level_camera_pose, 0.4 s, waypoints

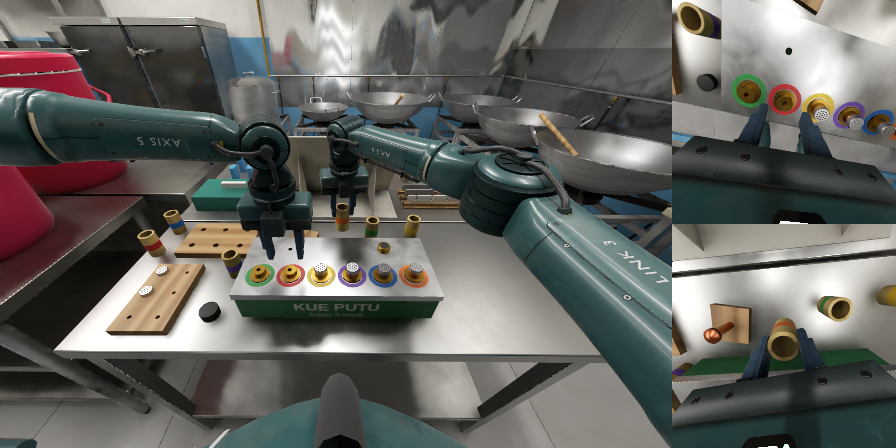R 18 345 499, -1 99 12, 99 -1 14, 36. L -96 306 304, 0 100 1, 100 0 2, 45. Base. Head 1 38. Camera 468, 0 62 79, 100 0 0
R504586375499599512599499514036 L476576326500600501600500502045 B500500500 E500500

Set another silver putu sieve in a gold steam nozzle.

R518573356500599512600499508000 L439582327499600501600501507045
